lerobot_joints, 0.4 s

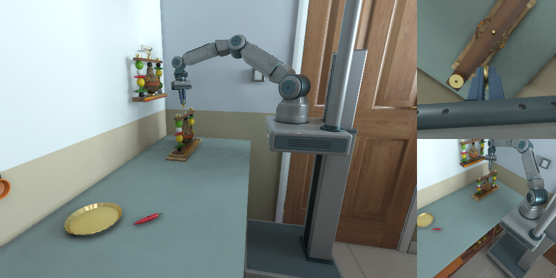R joints 36 54 37 64 -22 79 45, 649 -165 278, -13 16 -98, 75 66 0, 6. Torso joints 591. Base. Camera 265 1097 434, 17 -94 -28, -98 -18 1
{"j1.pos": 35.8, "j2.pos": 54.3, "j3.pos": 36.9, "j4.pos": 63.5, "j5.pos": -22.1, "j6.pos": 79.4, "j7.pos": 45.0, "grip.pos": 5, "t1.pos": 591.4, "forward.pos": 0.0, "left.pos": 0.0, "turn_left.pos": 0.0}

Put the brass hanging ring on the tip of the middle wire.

{"j1.pos": 34.2, "j2.pos": 52.9, "j3.pos": 39.8, "j4.pos": 68.3, "j5.pos": -25.3, "j6.pos": 79.3, "j7.pos": 37.0, "grip.pos": 0, "t1.pos": 592.4, "forward.pos": -0.1, "left.pos": 0.0, "turn_left.pos": 0.0}
